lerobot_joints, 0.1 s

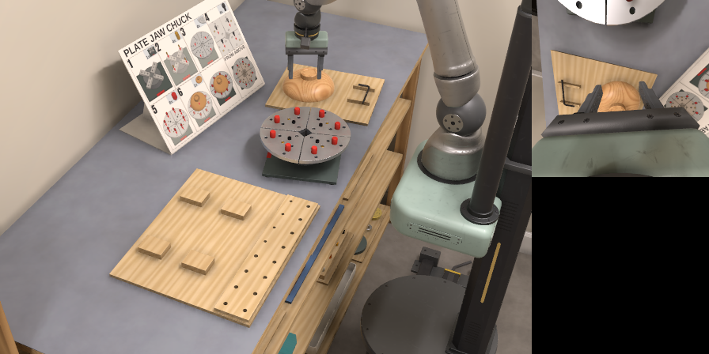R joints 7 17 -6 112 2 52 51, 482 -92 126, 0 0 -100, 91 42 0, 66. Torso joints 479. Base. Camera -141 1509 1205, 32 -69 -65, -91 -42 0
{"j1.pos": 6.7, "j2.pos": 16.8, "j3.pos": -6.1, "j4.pos": 111.5, "j5.pos": 2.4, "j6.pos": 51.8, "j7.pos": 51.3, "grip.pos": 60, "t1.pos": 479.1, "forward.pos": 0.0, "left.pos": 0.0, "turn_left.pos": 0.0}

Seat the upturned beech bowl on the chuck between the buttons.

{"j1.pos": 11.0, "j2.pos": 20.2, "j3.pos": -7.4, "j4.pos": 107.0, "j5.pos": 3.2, "j6.pos": 53.0, "j7.pos": 45.6, "grip.pos": 63, "t1.pos": 479.1, "forward.pos": 0.0, "left.pos": 0.1, "turn_left.pos": 0.0}
